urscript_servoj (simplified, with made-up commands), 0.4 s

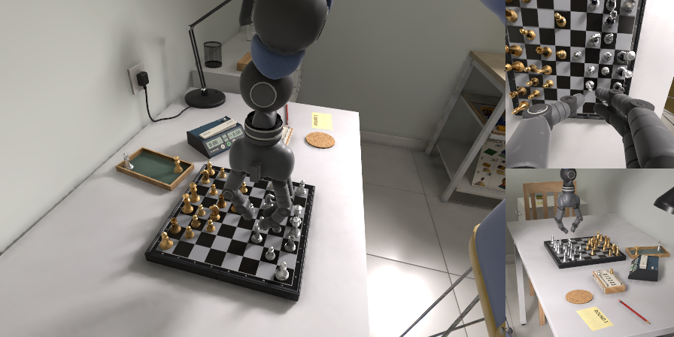R joints 123 22 -120 129 -59 14 6, 561 -41 109, -1 0 -100, -99 -11 1, 15, tips 0 -20 176, 15 18 178, -15 18 178. Torso joints 537. Camera 442 338 532, 26 -74 -62, -93 -36 4
servoj([2.1397, 0.3856, -2.0971, 2.2504, -1.0282, 0.2369, 0.1083])
rq_move(229)
set_thumb([0.000, -0.020, 0.176])
set_index([0.015, 0.018, 0.178])
set_middle([-0.015, 0.018, 0.178])
set_torso([0.537])

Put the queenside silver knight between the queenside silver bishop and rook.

servoj([2.0715, 0.3721, -2.1286, 2.2436, -1.0137, 0.1541, 0.0962])
rq_move(228)
set_thumb([0.000, -0.020, 0.177])
set_index([0.015, 0.019, 0.178])
set_middle([-0.015, 0.019, 0.178])
